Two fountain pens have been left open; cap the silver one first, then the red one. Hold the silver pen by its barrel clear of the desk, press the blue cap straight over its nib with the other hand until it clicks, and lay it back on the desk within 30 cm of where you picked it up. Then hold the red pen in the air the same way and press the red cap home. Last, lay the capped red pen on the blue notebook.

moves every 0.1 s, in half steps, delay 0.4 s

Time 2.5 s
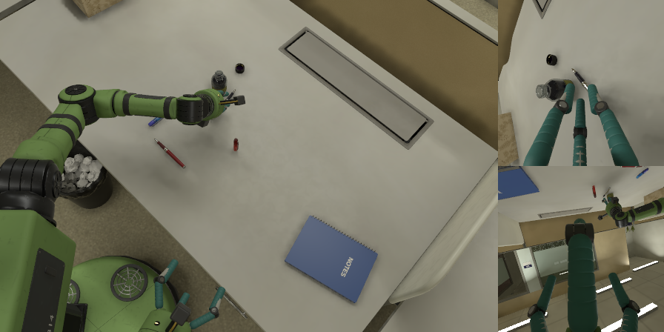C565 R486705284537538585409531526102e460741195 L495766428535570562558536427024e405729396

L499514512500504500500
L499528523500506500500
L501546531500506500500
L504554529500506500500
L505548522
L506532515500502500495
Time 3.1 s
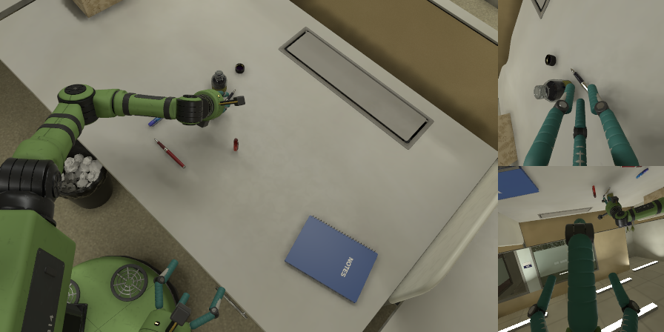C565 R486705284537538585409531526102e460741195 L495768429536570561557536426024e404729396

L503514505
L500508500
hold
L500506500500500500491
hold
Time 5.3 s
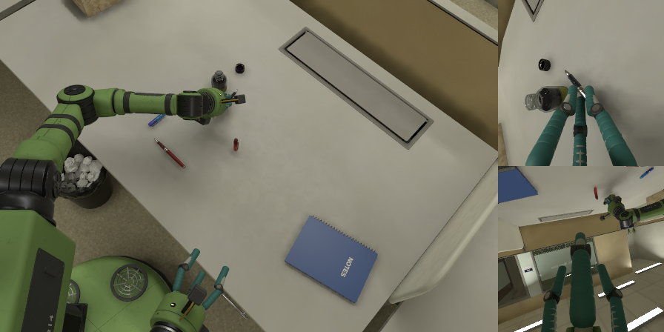C565 R493710295536542583408528526059e464740206 L498767427542573554555527421014e405729396

R574550610492504511500 L559448348443514469500
R572552609491502509500e511472596 L559448346443516469500
R560550604493502508500 L559448348443516469500
R545548596494502506500 L559448348446516470500
R524542580 L554450360449514473500
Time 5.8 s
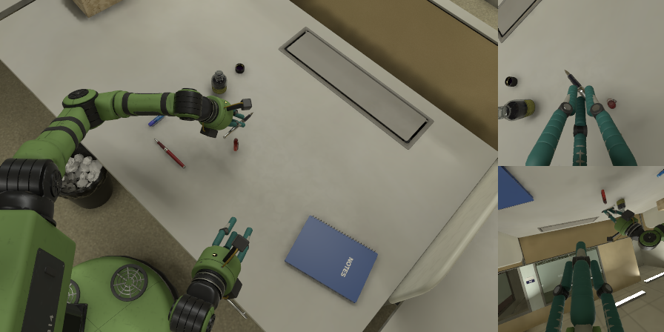C565 R509721317534549580406523525027e469736224 L509756399559578523549488414014e410734393

R509538563498502501500 L548456377455512474500
R498528544 L536464406465510480500
R495520530 L525476432475506486500
L514486463486504491500
hold
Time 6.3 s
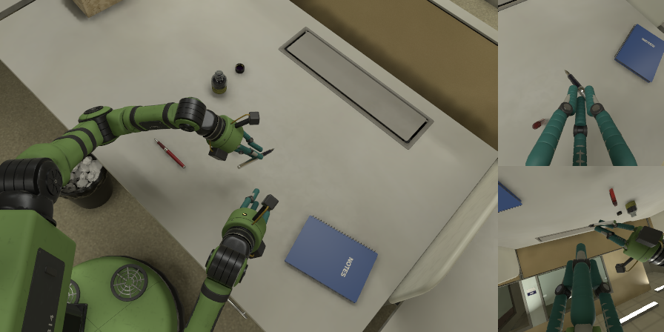C565 R519731337532555577405519525027e469731240 L521746369574566488534447422014e419743385

R498500501
R498500501
hold
hold
R497504506
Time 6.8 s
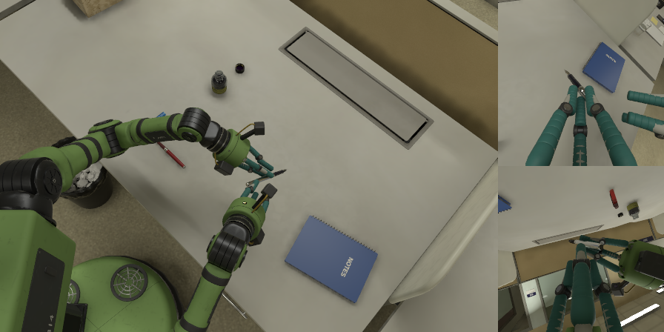C565 R519734342532555577405519526027e468731243 L525742358578557476526434429014e421746381

R494510514e501496502
R490516524499502498500e504492503
R489518526498502496500
R491516521
R494512514501500497482
R496508509
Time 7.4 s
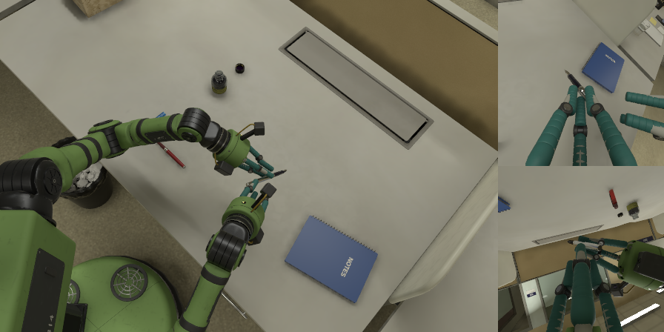C565 R518735343532555577405519526027e468731243 L525742358578557476526434430014e421746381

Re504494495
hold
hold
hold
R498502501500500500505
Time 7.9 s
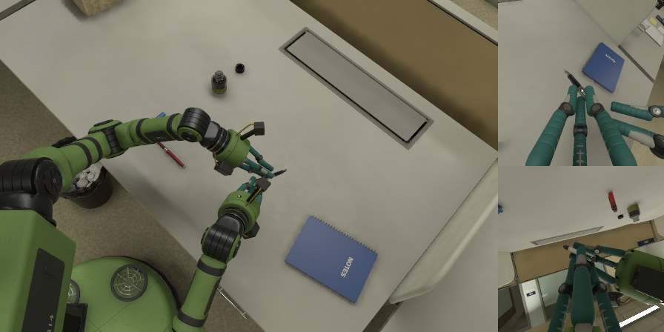C565 R517737347534554577406521526014e468731244 L525742358578557476526434429014e421746381

hold
hold
hold
hold
hold
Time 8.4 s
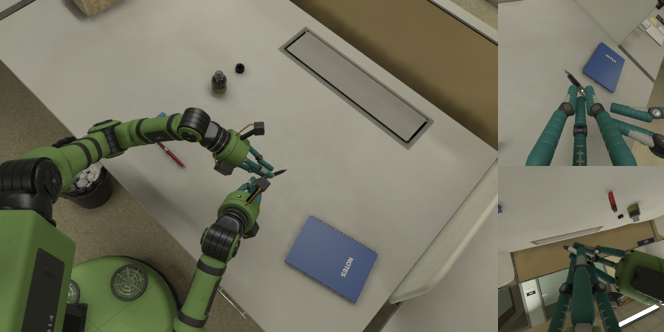C565 R516737347534554577406521527014e469730243 L525742358578557476526434429014e421746381

L499498498498500501511
hold
R501500502
L501500502
L498498505
L494494510
R499500498499498498500 L484488520500496500500
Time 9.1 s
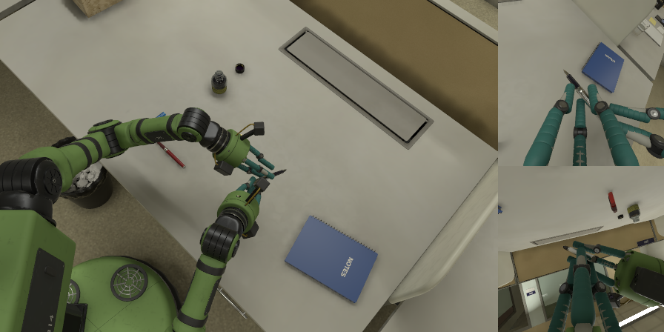C565 R516738347534554577406521527014e469730244 L524742358578557475526434430025e421746381

R498500496499494494500 L470484534497492499500
R498500492496486484500 L453484548495484498500
R497498486494478472500 L434492558490474498500e434518499
R496498480493470461500 L416502563486464499500e418532482
R495500473490464451500 L402512566482452500500
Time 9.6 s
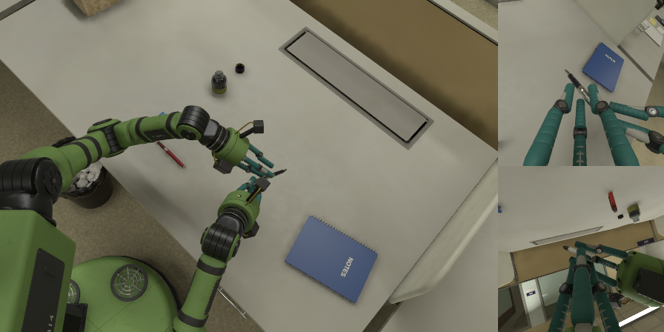C565 R516738347534554577406522526014e469730243 L523740360578557476527434430025e419745383

R494498472489458445500 L398522572479446500503
R491500471488456443500 L405532585479442500500
R491500471488454443500 L412540599478440498500
R492500472488456443500 L415546609478440498500
R494500472487454441500 L413548612478440498500
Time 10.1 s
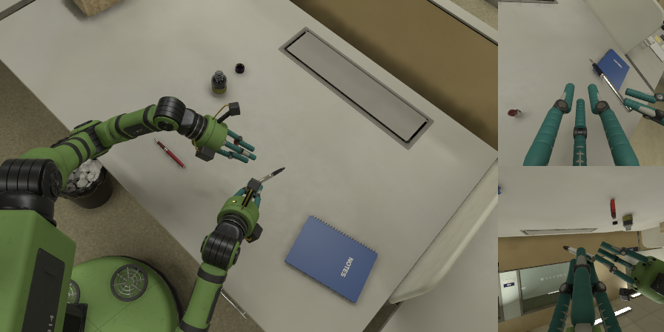C565 R516737344532551580411544508014e471730236 L508740372583555489540428443025e403751379

R493500470489456440500 L404548610477440499500
R493500470489454440500 L395548606477440499500
R493500470490454442500 L384546598478438501500
R493502470487454441500 L376542587479438500500
R493500470487456441500 L370536576479438500500e455512433
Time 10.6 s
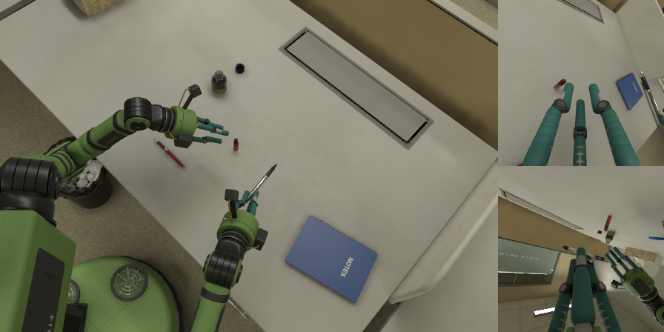C565 R514737338526546585439576478014e474727225 L490748392583554515556421475028e388759366

R491502471487456441500 L366530563478440498500
R491500471489456440500 L365526554477440499500
R491500471487454441500 L372526541478444498500
R492502468487454441500 L390528527481450499500
R493502470489456445500 L414530509486460499500
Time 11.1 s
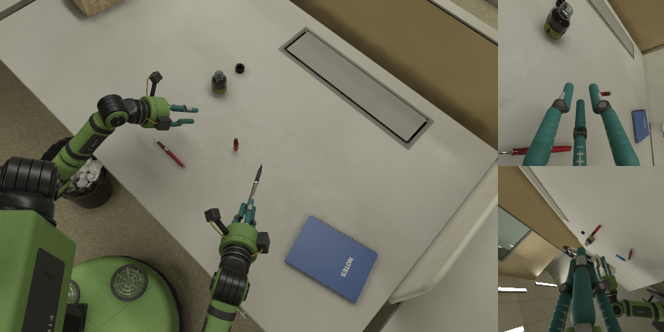C565 R512738332517545588484589457014e476723217 L466756411572557539558419513028e378763352

R495502473491460448500 L441532495489470501500
R494500480492468459500 L467528486494480501500
R497500486495476469500 L488522482
R497500490496484480500 L499516485
hold
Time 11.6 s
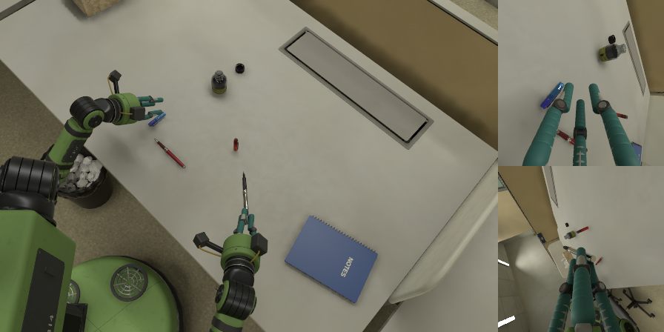C565 R511738325508547588534581453014e476721213 L443761417556563554547422542028e375764340

hold
R500500500
hold
hold
L503510501
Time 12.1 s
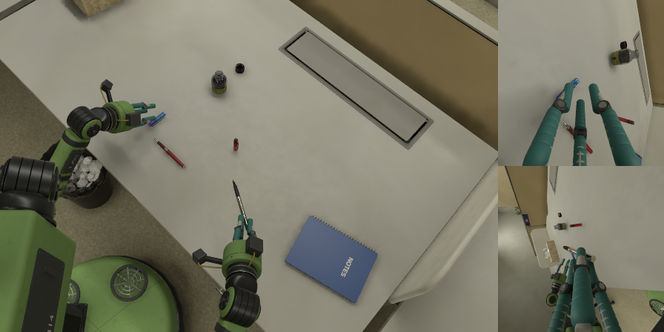C565 R510738323505549587555571457014e476720211 L441765415552564556544423546028e375765335

L506520503
L511536508
L516546512e505502493
L514548513e505502493
L513542511500502500500e504502495
L506528508
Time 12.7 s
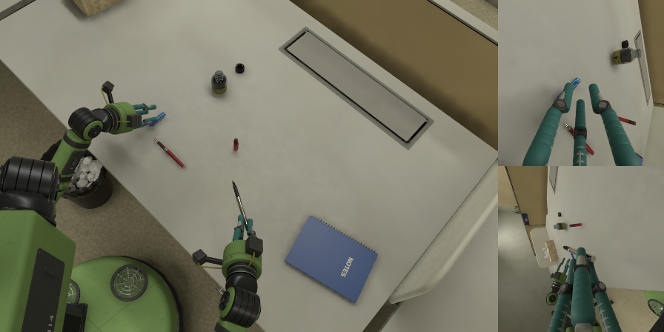C565 R510738323505549587555571457014e476720212 L442767415552564556544423546028e376765334

L505518504500502500495
hold
hold
hold
L500504500498498501488
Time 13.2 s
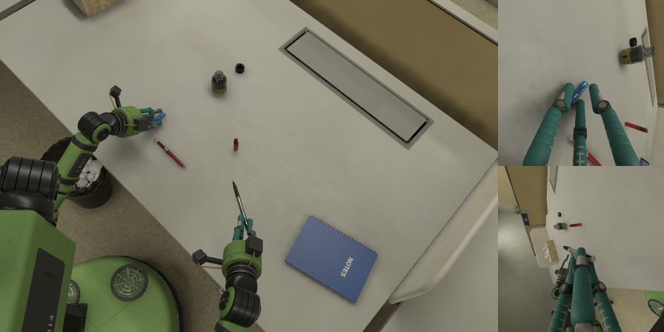C565 R510738323505549587555571457014e476720212 L444775417553564556544423546026e377766333

L501504502
hold
L501504502500500500500
hold
hold
